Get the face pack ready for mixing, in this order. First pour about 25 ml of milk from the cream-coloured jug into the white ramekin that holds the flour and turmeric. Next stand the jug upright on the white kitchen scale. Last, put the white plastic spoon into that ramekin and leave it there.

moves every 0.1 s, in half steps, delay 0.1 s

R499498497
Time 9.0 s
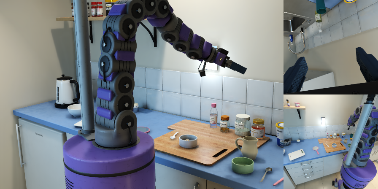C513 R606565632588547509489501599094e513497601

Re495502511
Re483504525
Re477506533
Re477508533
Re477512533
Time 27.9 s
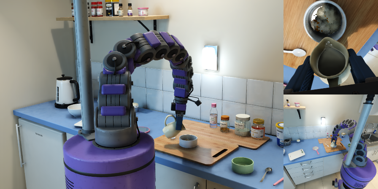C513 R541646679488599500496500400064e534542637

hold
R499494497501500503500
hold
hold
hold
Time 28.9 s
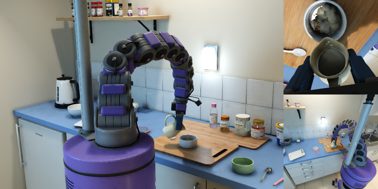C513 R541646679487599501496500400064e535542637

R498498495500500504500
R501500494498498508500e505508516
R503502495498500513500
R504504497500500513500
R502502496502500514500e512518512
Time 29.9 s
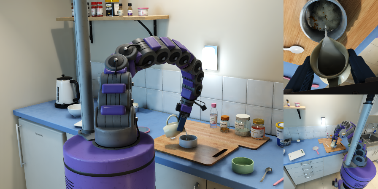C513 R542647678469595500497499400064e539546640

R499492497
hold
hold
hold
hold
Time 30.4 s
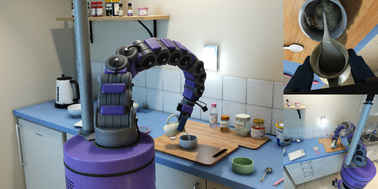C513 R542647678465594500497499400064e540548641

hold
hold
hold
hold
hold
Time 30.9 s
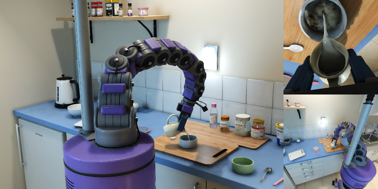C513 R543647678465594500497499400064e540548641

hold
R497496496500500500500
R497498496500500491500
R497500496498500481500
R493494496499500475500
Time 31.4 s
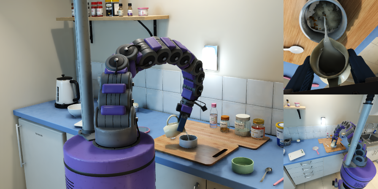C513 R543647679471596500496499400064e539547640

R496486496499500470500
R494476495498500468500
R496470496498500468500
R496468496500500469500
R498466499501500467500
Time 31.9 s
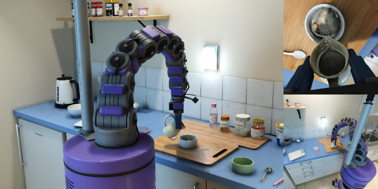C513 R541644678502600499496499400064e531536641

R496466498499500466500
R496468498498500468500
R499472497498500468500
R499472497498500468500
R501474494496500467500
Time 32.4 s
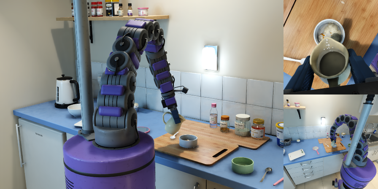C513 R541636679534594498496500400064e510526649

R503474495499500466500
R501476498499500466500
R501476498499500466500
R503478499499500466500
R504480497499500466500
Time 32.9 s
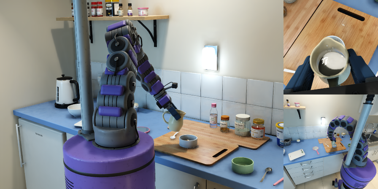C513 R543631678562578497495500400064e483530655

R502484496498500472500
R501488494498500481500
R501492494501500489500
R500496496
hold
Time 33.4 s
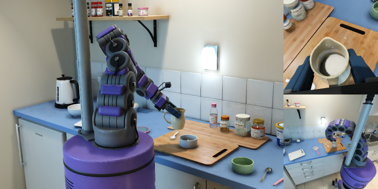C513 R544628678576565497495500400064e468539657

hold
hold
hold
hold
hold
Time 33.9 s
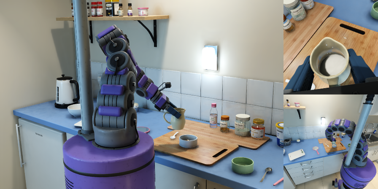C513 R544628678576565497495500400064e468539657

hold
hold
hold
hold
hold
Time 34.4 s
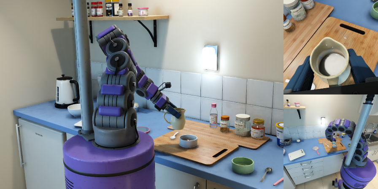C513 R544628678576565497495500400064e468539657

hold
hold
hold
hold
B498503500
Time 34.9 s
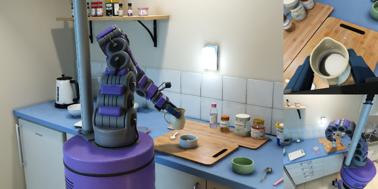C513 R544628678576565497495500400064e468539657

B495511500
R496494500499500497500 B490522500
B485532500
B481540499
B478547499
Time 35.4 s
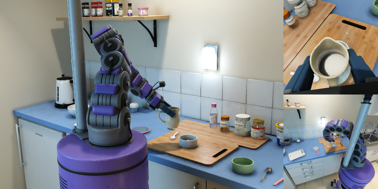C513 R535628684577564496495500400064e460540663

R496498504 B476552499
B474556500
B472558500
B472558499
B474556499
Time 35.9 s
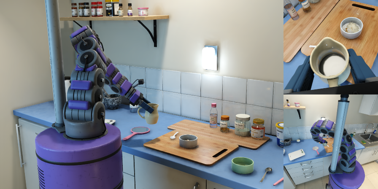C513 R508628706577564496495500400064e435540683

B475553500
B477548500
B480541499
B484533499
B489524500
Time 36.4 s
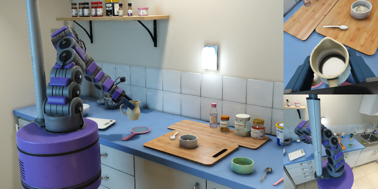C513 R484628724577564496495500400064e411540701

B494515500
hold
hold
R481496511500494500500 B500500500
R457498537500488500500
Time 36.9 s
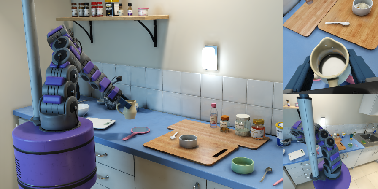C513 R481628726577564496495500400064e405539705

R438500558500482500500
R430504568500478500500
R427502571502478501500
R425500570502478501500
R428500565502476501500
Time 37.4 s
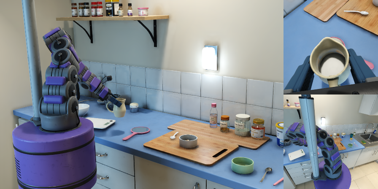C513 R463629744576564510513500401064e394541707

R428502560502476501500
R422500558502478501500
R418500553500478500500
R415502545500478500500
R413500540502478501500
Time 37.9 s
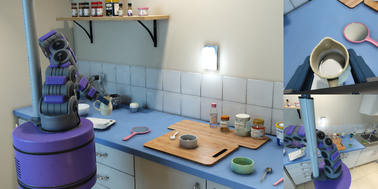C513 R442631760572565526534500406064e383544708

R413498540502478501500
R412498541500478500500
R415500541500480500500
R420500536500480500500
R431500531502484501500
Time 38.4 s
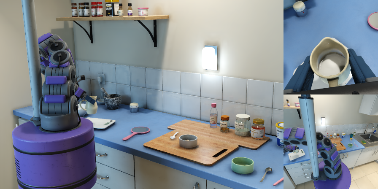C513 R418632772565565540552500414064e372547707

R447498521502488501500
R473498509
hold
R499496497500498500500
hold
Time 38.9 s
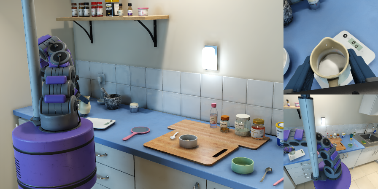C513 R409633777562565545558501419064e368548707

R503496499
R519506512
R537520525501500498500
R539542528503498499500
R532558525503496499500
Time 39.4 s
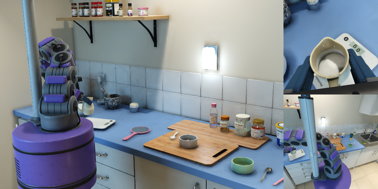C513 R414636781562564545558500419064e372551710

R518558509
R504542500
R497520496
hold
hold
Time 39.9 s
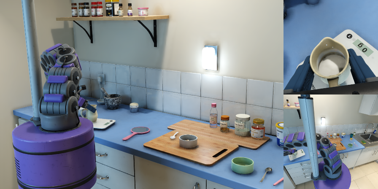C513 R418649784562564546559500420064e378563714

hold
R497496496
hold
hold
R497498496500502500500
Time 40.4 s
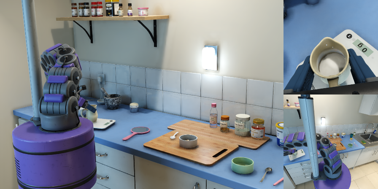C513 R418649784562564546559500420064e378563714

R497500496
R497500496
R500498496
R499498497501500498500
R499498497
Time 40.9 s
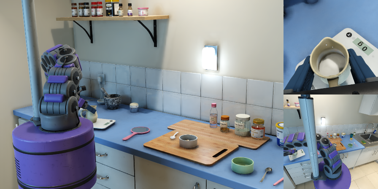C513 R418650784562564545559500419064e378564715

R500500496
R499494497
hold
R499496497
hold
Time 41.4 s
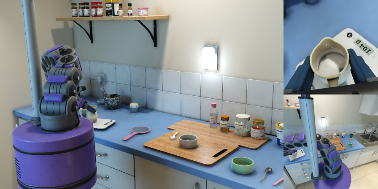C513 R418650784563564545559500419064e379565715

hold
hold
R500496496500500500530
hold
hold
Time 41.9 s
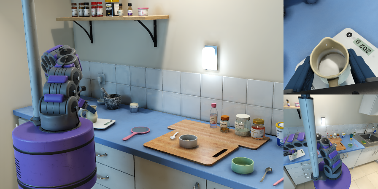C513 R418650784562564545559500419068e379565715

hold
hold
hold
hold
hold
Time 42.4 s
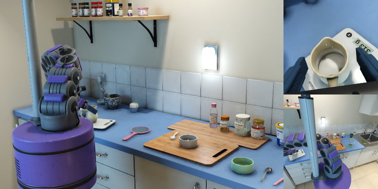C513 R418650784562564545559500419094e379565715

R495472493
R487444489
R475420483
R476412477
R508422475499498502500
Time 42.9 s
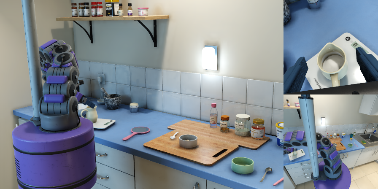C513 R414637781562564546559501419094e374556711

R543442477496494503500
R578468483496492503500
R595488489496490503500
R602498488496488504500
R600500487496488504500
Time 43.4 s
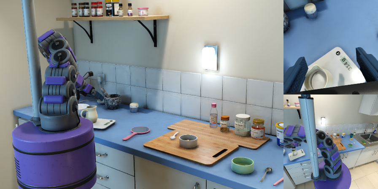C513 R432628777557567548565500424094e380543706

R600500483496488504500
R601502476496490504500
R600504469496490504500
R595506467497488505500
R594506464496488504500
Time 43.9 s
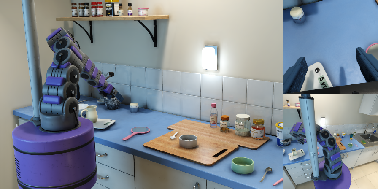C513 R460629772548571551573500431094e402541706

R595508462496488504494
R596512460496488504500
R594512455496488504491
R589514450496490504500
R587516447496490503492e588512484
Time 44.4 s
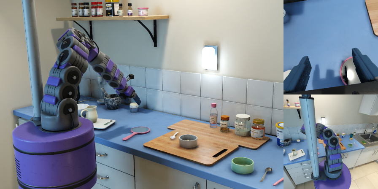C513 R486633761540575552580500440079e425543703

R586516444496488503500
R584516443496488503492
R583518441496488503500
R581518440496488504493e611504466
R578522436496490504500
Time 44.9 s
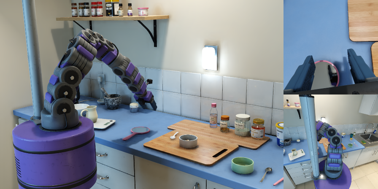C513 R510639746532579553586499449059e450546696

R574524432496490503493
R571522428496488503500
R568526426496488503500
R567526428496490503500
R563522431496490503500
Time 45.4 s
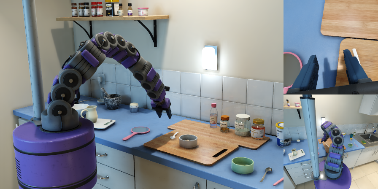C513 R531647728524582552591500458049e478548682

R553518442497492501500
R539514457498494499500
R520506477
R505498489500500500500
hold
